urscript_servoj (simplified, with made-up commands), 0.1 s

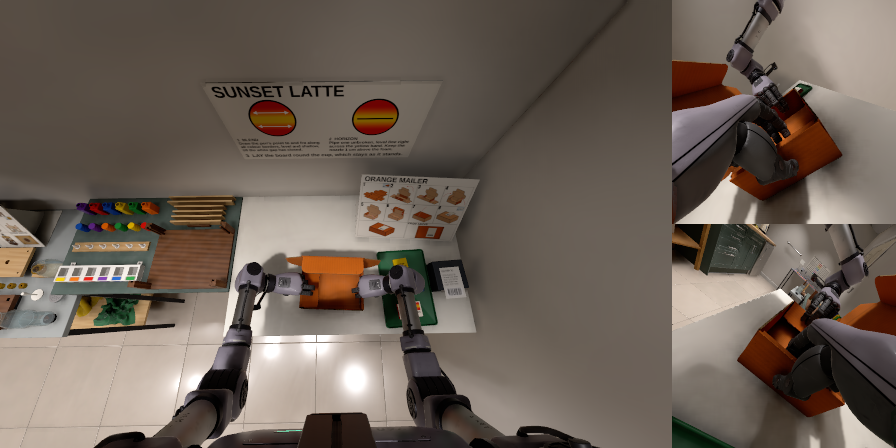R joints -6 -3 81 47 -82 -105, 291 -103 39, 1 21 -98, -7 98 21, 6, tips 16 36 124, 21 58 125, 5 57 124, -12 43 55, -28 41 51. L joints -2 5 74 66 -85 -108, 300 116 55, -2 -41 -91, 4 91 -41, 33, tips 15 -23 124, 23 -71 125, 5 -72 125, -11 -40 63, -27 -37 58. Torso joints 739. Base. Camera 216 -1 976, 36 -1 -93, -2 -100 0
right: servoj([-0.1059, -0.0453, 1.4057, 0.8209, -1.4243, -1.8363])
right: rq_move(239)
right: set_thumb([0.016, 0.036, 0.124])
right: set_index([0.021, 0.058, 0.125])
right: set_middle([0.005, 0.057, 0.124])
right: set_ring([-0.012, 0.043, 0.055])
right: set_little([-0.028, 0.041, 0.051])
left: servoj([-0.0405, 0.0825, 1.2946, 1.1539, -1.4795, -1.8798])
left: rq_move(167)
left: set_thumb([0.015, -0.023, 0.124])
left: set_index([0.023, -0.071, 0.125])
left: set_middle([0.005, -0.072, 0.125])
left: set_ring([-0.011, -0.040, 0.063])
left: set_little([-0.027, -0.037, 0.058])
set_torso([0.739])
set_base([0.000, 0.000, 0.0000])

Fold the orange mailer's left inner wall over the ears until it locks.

right: servoj([-0.0922, -0.0459, 1.3584, 0.8201, -1.4158, -1.8405])
right: rq_move(254)
right: set_thumb([0.016, 0.046, 0.121])
right: set_index([0.022, 0.054, 0.123])
right: set_middle([0.005, 0.056, 0.123])
right: set_ring([-0.012, 0.043, 0.056])
left: servoj([-0.0591, 0.0626, 1.3397, 1.0734, -1.4688, -1.8458])
left: rq_move(213)
left: set_thumb([0.016, -0.027, 0.123])
left: set_index([0.023, -0.067, 0.124])
left: set_middle([0.005, -0.069, 0.124])
left: set_little([-0.027, -0.038, 0.057])
set_torso([0.738])
set_base([0.000, 0.000, -0.0001])
